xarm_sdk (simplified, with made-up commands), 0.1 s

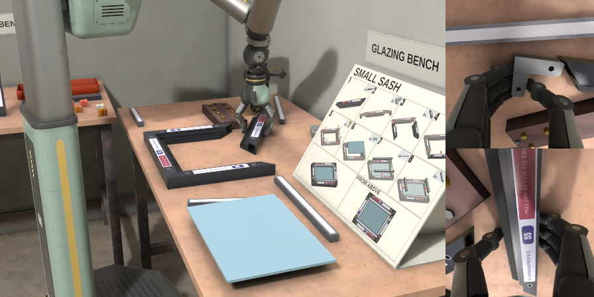R 481 -143 18, 0 -1 -100, 75 -66 1, 49, tips 0 -35 144, 23 32 147, 0 32 146, -23 32 146. L 620 50 23, 1 1 -100, -63 -78 -1, 16, tips 0 16 144, 23 -16 146, 0 -17 146, -23 -16 146. Base. Camera -388 -1461 548, 46 81 -35, 87 -50 -1
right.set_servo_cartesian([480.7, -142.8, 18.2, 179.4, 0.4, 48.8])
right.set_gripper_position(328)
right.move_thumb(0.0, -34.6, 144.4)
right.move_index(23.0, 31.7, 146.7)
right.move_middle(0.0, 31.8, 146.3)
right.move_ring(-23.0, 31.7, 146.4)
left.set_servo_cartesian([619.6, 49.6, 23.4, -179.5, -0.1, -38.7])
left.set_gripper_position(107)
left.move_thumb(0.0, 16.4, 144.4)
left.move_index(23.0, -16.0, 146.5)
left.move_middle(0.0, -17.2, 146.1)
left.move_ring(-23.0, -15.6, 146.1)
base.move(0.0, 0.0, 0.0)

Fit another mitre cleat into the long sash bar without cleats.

right.set_servo_cartesian([480.7, -142.8, 19.1, 179.5, 0.5, 48.7])
right.set_gripper_position(225)
right.move_thumb(0.0, -6.9, 136.5)
right.move_index(23.0, 17.2, 143.0)
right.move_middle(0.0, 17.0, 143.3)
right.move_ring(-23.0, 16.0, 142.6)
left.set_servo_cartesian([608.7, 37.5, 23.3, -179.5, -0.1, -38.3])
left.set_gripper_position(6)
left.move_thumb(0.0, -3.2, 135.2)
left.move_index(23.0, -4.3, 142.4)
left.move_middle(0.0, -6.4, 142.4)
left.move_ring(-23.0, -4.9, 142.3)
base.move(0.0, -0.1, 0.0)
